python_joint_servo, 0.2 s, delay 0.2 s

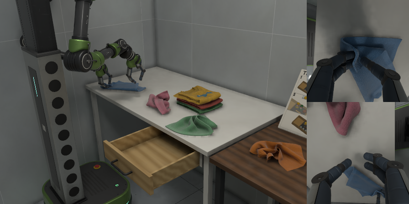R joints -27 -28 122 -30 -54 -131, 365 -127 911, 16 7 -98, -97 19 -15, 25, tips 0 -22 146, 12 20 146, -12 20 146. L joints -31 -34 103 -67 -39 -94, 331 181 810, 33 6 -94, 92 18 34, 10, tips 0 14 144, 12 -13 146, -12 -13 146. Torso joints 743. Base. Camera -584 -1572 1479, 55 74 -38, 79 -61 -5
right.servo_j([-0.471, -0.487, 2.123, -0.522, -0.937, -2.289])
right.gripper.move(0.025)
right.move_thumb(0.000, -0.022, 0.146)
right.move_index(0.012, 0.020, 0.146)
right.move_middle(-0.012, 0.020, 0.146)
left.servo_j([-0.542, -0.591, 1.801, -1.170, -0.678, -1.643])
left.gripper.move(0.010)
left.move_thumb(0.000, 0.014, 0.144)
left.move_index(0.012, -0.013, 0.146)
left.move_middle(-0.012, -0.013, 0.146)
torso.move(0.743)
base.move(0.000, 0.000, 0.000)

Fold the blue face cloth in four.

right.gripper.move(0.026)
right.move_index(0.012, 0.021, 0.146)
right.move_middle(-0.012, 0.021, 0.146)
left.servo_j([-0.544, -0.591, 1.799, -1.173, -0.680, -1.638])
left.gripper.move(0.025)
left.move_thumb(0.000, 0.021, 0.146)
left.move_index(0.012, -0.021, 0.147)
left.move_middle(-0.012, -0.022, 0.146)
